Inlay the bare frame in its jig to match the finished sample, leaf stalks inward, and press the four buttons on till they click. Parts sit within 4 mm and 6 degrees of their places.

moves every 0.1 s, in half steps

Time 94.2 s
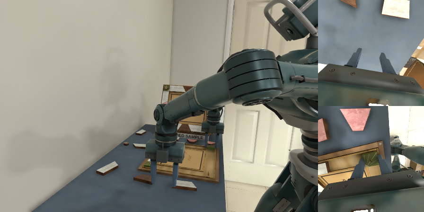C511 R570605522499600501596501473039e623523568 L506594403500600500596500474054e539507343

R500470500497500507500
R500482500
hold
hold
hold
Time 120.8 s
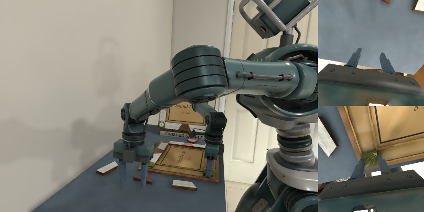C511 R551607450497600507527494596039e549542521 L483594401500600500596500474054e516507341

R501504498499500497500
R502502496497500497500
R501502498493500497500
R500504500489500495500
hold
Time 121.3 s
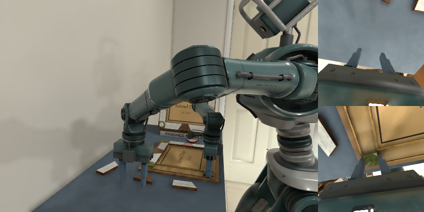C511 R551608450500600502527498596039e550543523 L483594401500600500596500474054e516507341

hold
hold
hold
R500500500498500499500
hold
R502500501
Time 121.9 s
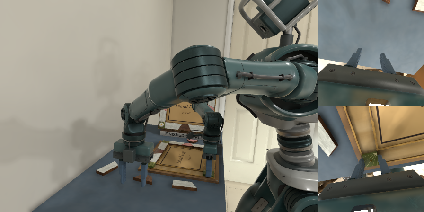C511 R551608450500600500527500596039e551543524 L483594401500600500596500474054e516507341

hold
hold
R503500499500500500510
R503500499500500500509
R500500500
hold
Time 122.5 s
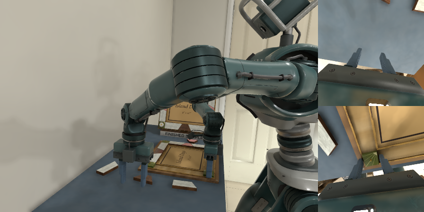C511 R551608450500600500527500596048e551543524 L483594401500600500596500474054e516507341

R498494499
R500480500
R494466498
R486458492500498500500
R467460475500496500506
